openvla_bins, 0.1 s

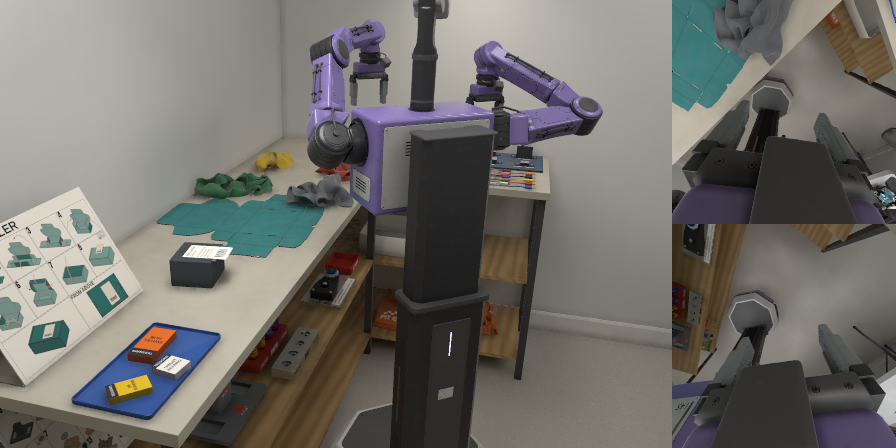R 471 -323 2068, -1 93 36, 93 -13 35, 94. L 106 -404 2113, -1 93 36, 93 -13 35, 94. Base. Camera 768, 1 -93 -37

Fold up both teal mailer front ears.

128 128 128 128 128 128 255 128 128 128 128 128 128 255 132 128 128
